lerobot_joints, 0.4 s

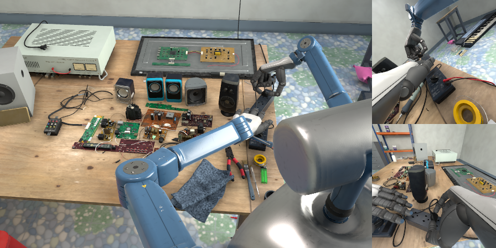R joints 35 48 5 53 81 -96 -31, 700 -652 516, -23 51 -83, 94 35 -5, 14, tips 24 42 155, 25 90 157, 9 63 94, -14 60 83, -31 58 75. L joints 72 -10 -100 79 40 -42 48, 584 -443 451, 8 -15 -99, -47 87 -17, 43, tips 79 -148 105, 38 -203 137, 6 -220 142, -25 -206 138, -57 -175 121. Torso joints 9. Camera -48 410 1575, 55 -45 -70, -64 -77 -2
{"right_j1.pos": 35.4, "right_j2.pos": 47.8, "right_j3.pos": 5.0, "right_j4.pos": 53.1, "right_j5.pos": 80.7, "right_j6.pos": -95.6, "right_j7.pos": -31.5, "right_grip.pos": 10, "right_thumb_x.pos": 23.7, "right_thumb_y.pos": 41.5, "right_thumb_z.pos": 154.8, "right_index_x.pos": 25.1, "right_index_y.pos": 90.1, "right_index_z.pos": 157.1, "right_middle_x.pos": 8.8, "right_middle_y.pos": 62.9, "right_middle_z.pos": 93.6, "right_ring_x.pos": -13.9, "right_ring_y.pos": 59.6, "right_ring_z.pos": 83.3, "right_little_x.pos": -30.9, "right_little_y.pos": 58.2, "right_little_z.pos": 75.5, "left_j1.pos": 72.1, "left_j2.pos": -9.9, "left_j3.pos": -100.4, "left_j4.pos": 78.9, "left_j5.pos": 40.1, "left_j6.pos": -42.2, "left_j7.pos": 47.5, "left_grip.pos": 31, "left_thumb_x.pos": 78.8, "left_thumb_y.pos": -147.6, "left_thumb_z.pos": 105.4, "left_index_x.pos": 38.0, "left_index_y.pos": -203.4, "left_index_z.pos": 137.2, "left_middle_x.pos": 6.1, "left_middle_y.pos": -219.8, "left_middle_z.pos": 142.0, "left_ring_x.pos": -25.1, "left_ring_y.pos": -205.9, "left_ring_z.pos": 138.4, "left_little_x.pos": -56.7, "left_little_y.pos": -174.7, "left_little_z.pos": 120.9, "t1.pos": 9.0}

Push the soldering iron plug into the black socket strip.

{"right_j1.pos": 36.0, "right_j2.pos": 47.6, "right_j3.pos": 4.2, "right_j4.pos": 50.9, "right_j5.pos": 79.7, "right_j6.pos": -94.7, "right_j7.pos": -32.1, "right_grip.pos": 0, "right_thumb_x.pos": 24.0, "right_thumb_y.pos": 44.4, "right_thumb_z.pos": 153.8, "right_index_x.pos": 25.6, "right_index_y.pos": 87.0, "right_index_z.pos": 155.8, "right_middle_x.pos": 8.8, "right_middle_y.pos": 62.9, "right_middle_z.pos": 93.7, "right_ring_x.pos": -13.9, "right_ring_y.pos": 59.6, "right_ring_z.pos": 83.3, "right_little_x.pos": -30.4, "right_little_y.pos": 58.2, "right_little_z.pos": 75.5, "left_j1.pos": 70.7, "left_j2.pos": -10.1, "left_j3.pos": -99.1, "left_j4.pos": 78.1, "left_j5.pos": 40.9, "left_j6.pos": -43.4, "left_j7.pos": 45.0, "left_grip.pos": 30, "left_thumb_x.pos": 79.4, "left_thumb_y.pos": -147.7, "left_thumb_z.pos": 105.4, "left_index_x.pos": 38.0, "left_index_y.pos": -203.5, "left_index_z.pos": 137.1, "left_middle_x.pos": 6.1, "left_middle_y.pos": -214.8, "left_middle_z.pos": 147.0, "left_ring_x.pos": -25.1, "left_ring_y.pos": -205.9, "left_ring_z.pos": 138.4, "left_little_x.pos": -56.6, "left_little_y.pos": -174.0, "left_little_z.pos": 120.5, "t1.pos": 9.0}
